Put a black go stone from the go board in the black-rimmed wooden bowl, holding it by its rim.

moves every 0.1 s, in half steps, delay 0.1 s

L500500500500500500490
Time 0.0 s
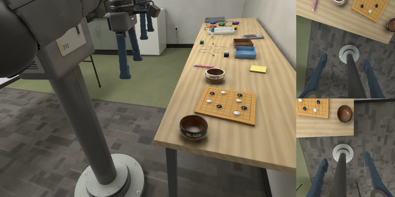C534 R487557380500600500478500402124e455509305 L501549452500600500478500402124e501502534

L513508495
L533520484500498500480
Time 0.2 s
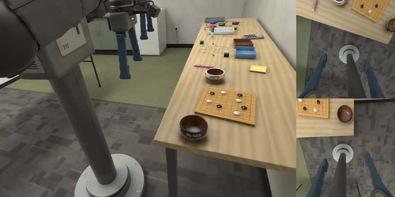C534 R487557380500600500478500402124e455509305 L501549452500600500478500402124e501502534

L562536471500496500500
L584550459500494500481
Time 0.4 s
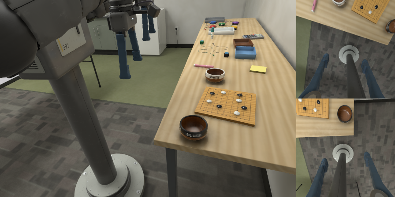C534 R487557380500600500478500402124e455509305 L504550451500600500479500402104e501502533

L600558453500494500500
L606562449501494498490
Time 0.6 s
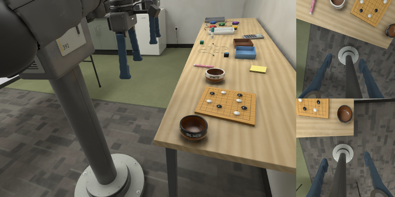C534 R487557380500600500478500403124e455509305 L511555447499600500480500402094e503504530

L611564449499492497500
L612564447499492497490
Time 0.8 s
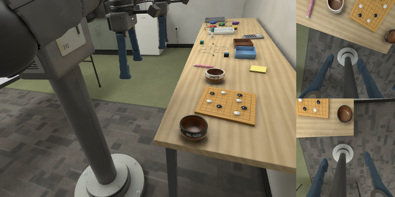C534 R487557380500600500478500403124e455509305 L520560443499600500482500402084e505506525

L611564449499492497500e526536433
L611564449499494497490e524538427
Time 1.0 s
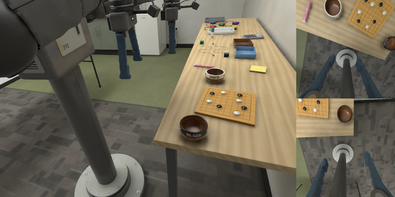C534 R487557380500600500478500403124e455509305 L529565439499600500485500401074e508508520

L609566448499494497500
L608568450499494497491
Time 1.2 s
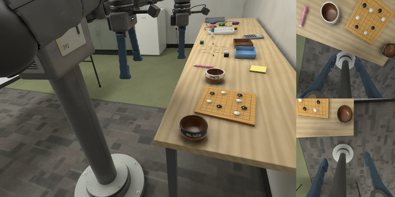C534 R487557380500600500478500403124e455509305 L539570434499600500486500401064e510511514

L606572451499494497500
L603578452499492497490
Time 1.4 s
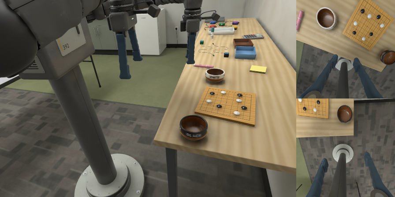C534 R487557380500600500478500403124e455509305 L548576430498600500488500401055e512514507

L598586454500492496500
L590594457500492496490
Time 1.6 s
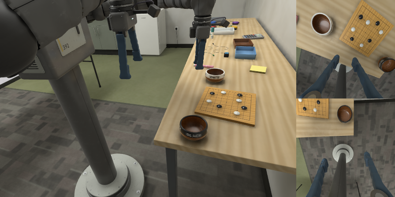C534 R487557380500600500478500403124e455509305 L556583426498600500491500400045e513517499

L576594464500494496500
L558594474499494497500
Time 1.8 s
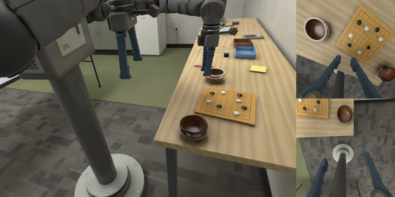C534 R487557380500600500478500403124e455509305 L563591423498600501493500400035e513521490

L539582482
L523564488
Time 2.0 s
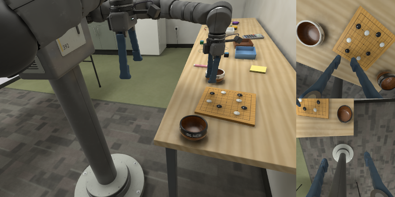C534 R487557380500600500478500403124e455509305 L568598421498600500494500400035e513525483

L511542494500498496500
L505526498
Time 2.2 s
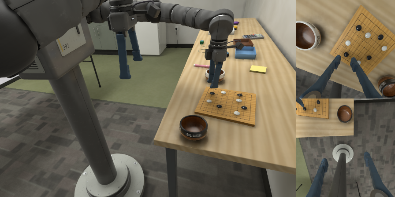C534 R487557380500600500478500403124e455509305 L570604420498600500495500400035e512528479

hold
hold
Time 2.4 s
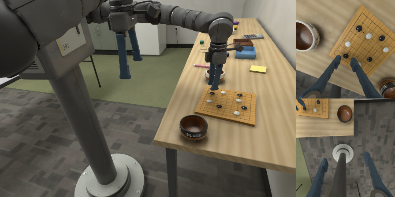C534 R487557380500600500478500403124e455509305 L570606420500600500495500400035e512530478

hold
hold
hold
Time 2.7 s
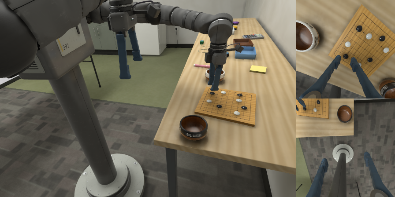C534 R487557380500600500478500403124e455509305 L570606420500600500495500400035e512530478

L500518500500500500495
L502536501
L502544501
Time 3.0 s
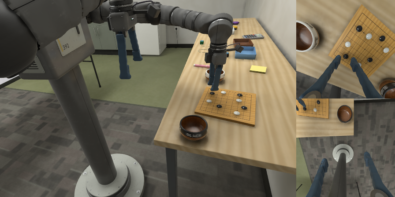C534 R487557380500600500478500403124e455509305 L570606420500600500495500400035e512531478

L503540499
L501530498
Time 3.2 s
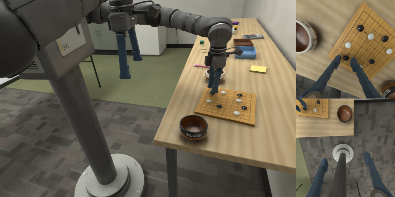C534 R487557380500600500478500403124e455509305 L570610420500600500496500400035e511533477

L500524500
hold
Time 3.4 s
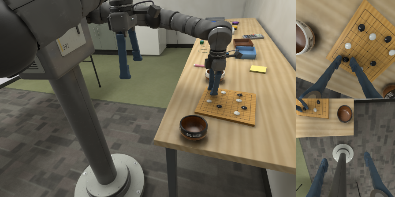C534 R487557380500600500478500403124e455509305 L570613419500600500495500400030e511534476

L500506500
hold
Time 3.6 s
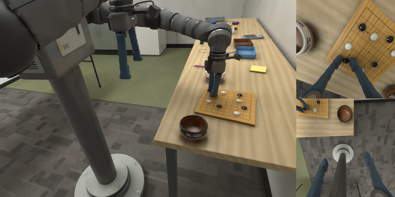C534 R487557380500600500478500403124e455509305 L570615420500600500495500400029e511535476

L500502500500500500487
hold
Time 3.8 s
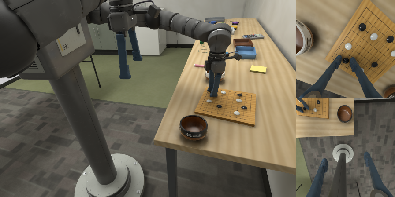C534 R487557380500600500478500403124e455509305 L570615420500600500495500400029e511535476

hold
hold
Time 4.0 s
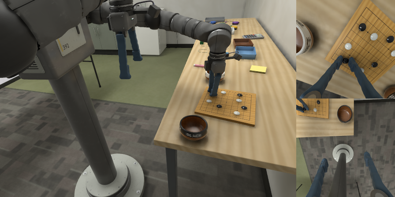C534 R487557380500600500478500403124e455509305 L570615419500600500495500400020e511535476

hold
hold
L498482495e502498505
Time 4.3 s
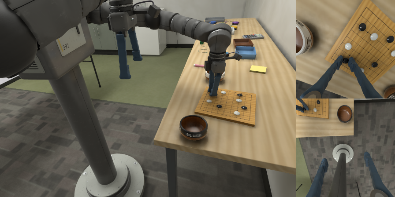C534 R487557380500600500478500403124e455509305 L570615419500600500495500400020e511535476

L491460485
L476438461499500497500
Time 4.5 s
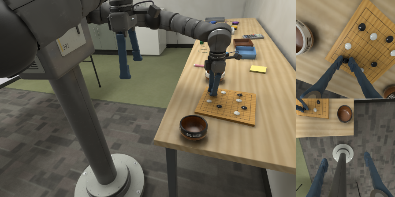C534 R487557380500600500478500403124e455509305 L570613419500600500495500400020e511535476

L462430434
L446438412
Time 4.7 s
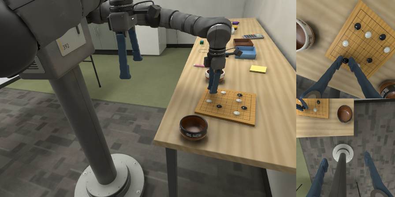C534 R487557380500600500478500403124e455509305 L568608416501600500496500400020e511533477

L437450397
L433464391501500498500
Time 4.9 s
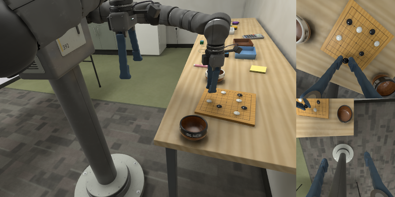C534 R487557380500600500478500403124e455509305 L564603408502600500495500400020e511530475

L432474388
L430482387499500497500
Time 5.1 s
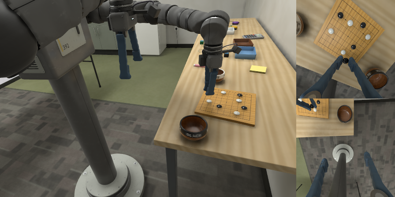C534 R487557380500600500478500403124e455509305 L558600399502600500495500400020e510528469

L430490387499500497500e471502419
L431496385e465506412
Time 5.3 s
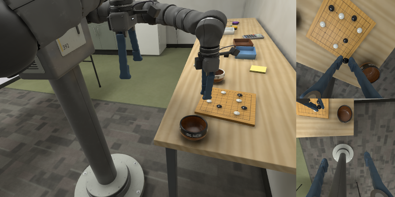C534 R487557380500600500478500403124e455509305 L552598389503600500495500400020e509527463

L433502386499500497500e457508406
L436506394499500497500
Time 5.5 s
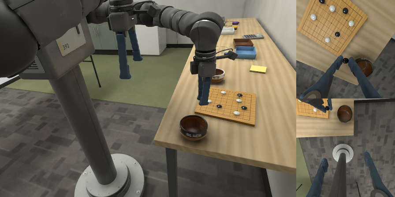C534 R487557380500600500478500403124e455509305 L546598380503600500495500400020e506527455

L444510406
L456512427499500497500
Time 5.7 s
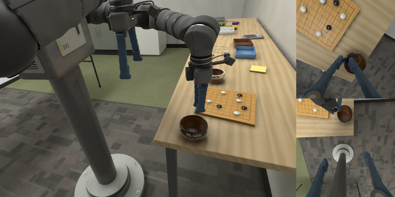C534 R487557380500600500478500403124e455509305 L541599371504600500496500400020e502528447

L468512446499500497500
L481508469
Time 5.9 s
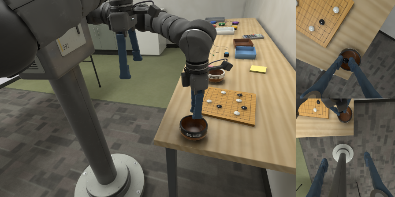C534 R487557380500600500478500403124e455509305 L537600365504600500496500400020e498528440

L491504485
hold
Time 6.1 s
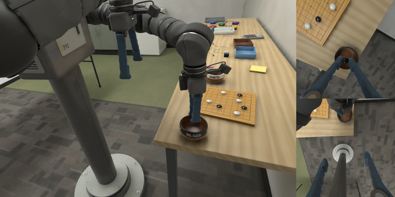C534 R487557380500600500478500403124e455509305 L536600362505600500496500400020e495529437

hold
hold
L500518500
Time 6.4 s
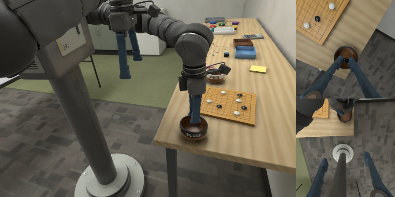C534 R487557380500600500478500403124e455509305 L535600362505600500496500400020e495529437

L500538500
L500556500
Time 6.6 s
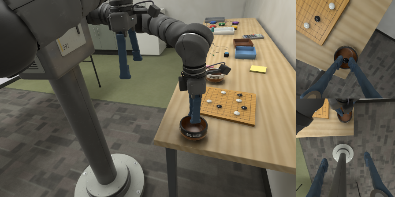C534 R487557380500600500478500403124e455509305 L535601362505600500496500400020e495529437

L500562500
L500556500
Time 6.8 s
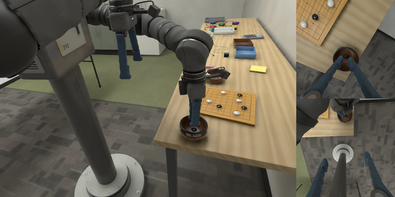C534 R487557380500600500478500403124e455509305 L535605362505600500496500400016e494531436

L500538500
hold
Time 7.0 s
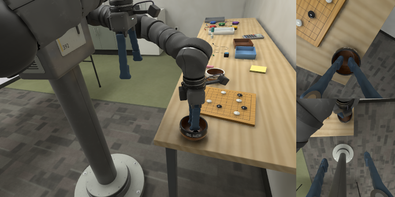C534 R487557380500600500478500403124e455509305 L535611362505600500496500400016e493534435

hold
hold
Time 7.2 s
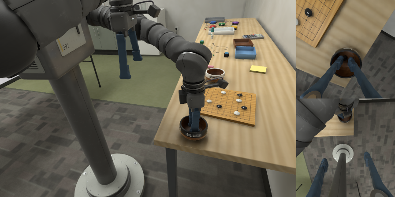C534 R487557380500600500478500403124e455509305 L535613362505600500495500400016e492535435

L500500500
hold
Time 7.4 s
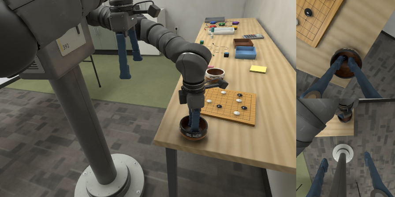C534 R487557380500600500478500403124e455509305 L535613362505600500496500400016e492535435

hold
L500478500500500500509
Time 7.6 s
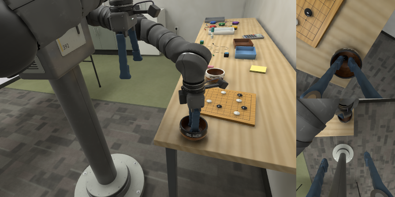C534 R487557380500600500478500403124e455509305 L535613362505600500496500400016e492535435

L500454500
L500422500
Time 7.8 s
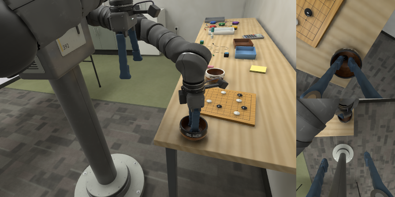C534 R487557380500600500478500403124e455509305 L535612362505600500496500400016e493535435

L500402500500500500534
L500388500
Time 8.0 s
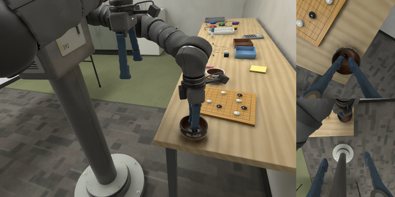C534 R487557380500600500478500403124e455509305 L536607362505600500495500400016e494532436

L500386500
L498400499
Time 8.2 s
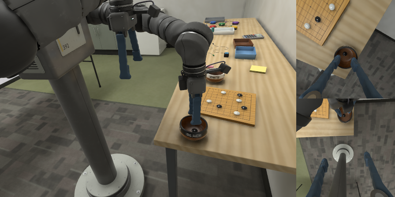C534 R487557380500600500478500403124e455509305 L536597362506600499496500400050e496526437

L497422501
L499452502
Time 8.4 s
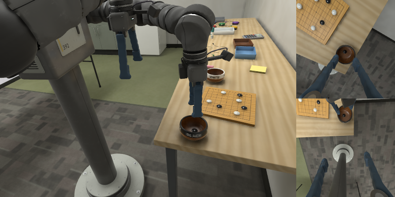C534 R487557380500600500478500403124e455509305 L536588362506600499496500400050e496521438

hold
L500492500
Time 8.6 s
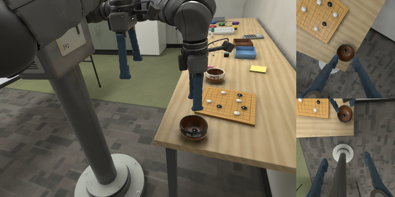C534 R487557380500600500478500403124e455509305 L535583362505600499496500400050e497518438

hold
hold
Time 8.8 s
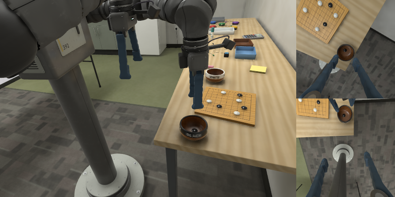C534 R487557380500600500478500403124e455509305 L536582362505600500496500400050e497517438

hold
hold
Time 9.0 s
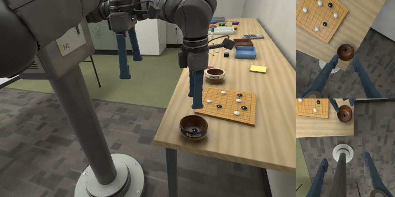C534 R487557380500600500478500403124e455509305 L535582362505600500496500400050e496517438

hold
hold
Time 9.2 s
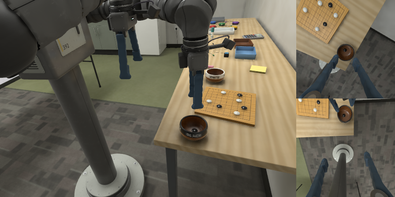C534 R487557380500600500478500403124e455509305 L535582362505600500496500400050e496517438

hold
hold
